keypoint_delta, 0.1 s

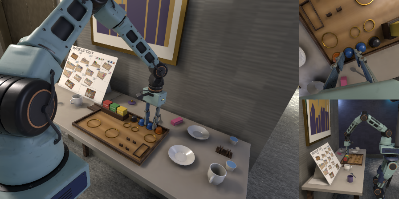R 56 483 677, 0 100 0, -76 0 65, 38. Base. Camera 521, 5 46 89, 99 -10 0

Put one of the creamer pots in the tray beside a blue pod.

R500486500
